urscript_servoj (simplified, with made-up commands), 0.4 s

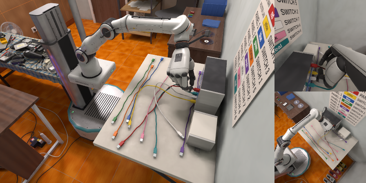R joints 4 43 42 -67 91 82, 847 -205 124, 46 -7 -89, -18 -98 -1, 2, tips 19 49 155, 26 80 157, 9 64 89, -14 59 80, -31 59 73. Torso joints 309. Base. Camera 834 -801 698, -29 62 -73, 93 37 -5
servoj([0.0775, 0.7484, 0.7299, -1.1697, 1.5801, 1.4281])
rq_move(250)
set_thumb([0.019, 0.049, 0.155])
set_index([0.026, 0.080, 0.157])
set_middle([0.009, 0.064, 0.089])
set_ring([-0.014, 0.059, 0.080])
set_little([-0.031, 0.059, 0.073])
set_torso([0.309])
set_base([0.000, 0.000, 0.0000])

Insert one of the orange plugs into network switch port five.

servoj([0.0758, 0.5965, 0.8398, -1.1491, 1.5803, 1.3624])
rq_move(240)
set_thumb([0.024, 0.045, 0.155])
set_index([0.025, 0.088, 0.157])
set_middle([0.009, 0.061, 0.102])
set_ring([-0.014, 0.057, 0.091])
set_little([-0.030, 0.055, 0.081])
set_base([0.000, 0.000, -0.0001])
